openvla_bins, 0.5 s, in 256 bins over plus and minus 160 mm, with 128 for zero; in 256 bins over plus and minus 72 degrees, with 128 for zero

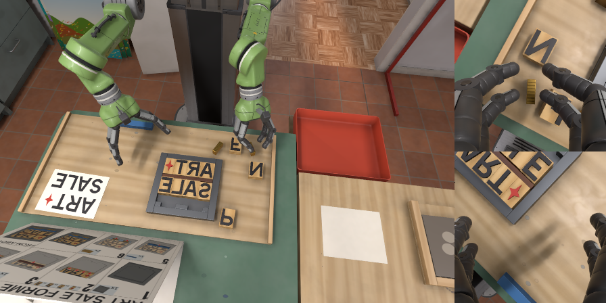R -239 -24 742, 29 70 65, -78 57 -26, 126, tips 18 -75 145, 18 76 145, -18 76 145, -18 -76 145. L 83 -25 780, 13 82 56, -94 28 -19, 25, tips 18 21 147, 18 -20 147, -18 -21 146, -18 20 147. Base. Camera 751, 3 -47 -88

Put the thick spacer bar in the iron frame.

73 72 173 119 156 188 255 128 123 125 128 131 125 128 132 125 128 125 125 128 128 128 128 128 128 50 128 128 128 128 128 128 128 128 128 128 128 128 128 128 128
